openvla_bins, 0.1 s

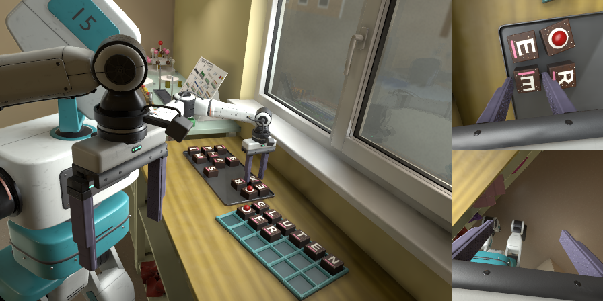R -154 127 538, -10 90 42, -49 32 -81, 128. L 113 108 1428, -10 90 42, -88 12 -46, 55. Base. Camera 726, 10 -90 -42

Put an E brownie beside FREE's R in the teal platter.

128 128 128 128 128 128 255 128 130 129 127 128 128 97 128 128 128
